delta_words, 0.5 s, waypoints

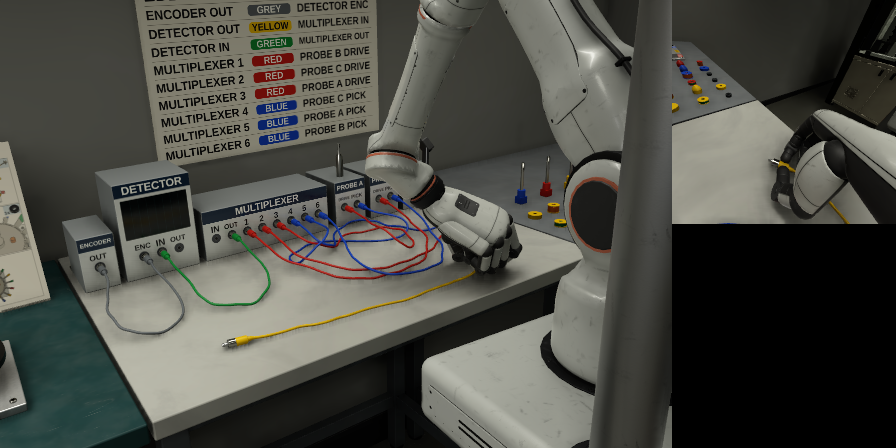R 258 480 1068, 19 91 36, 89 0 -46, 0, tips 24 50 153, 26 77 156, 9 62 93, -14 58 82, -30 58 75. Base. Camera 482, -2 34 94, 100 4 0

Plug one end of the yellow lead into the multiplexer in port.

R left 90 up 55 away 1 ccw 12 tipright 3t502508497i502492496m500502497r500502497l500501497 B500500500
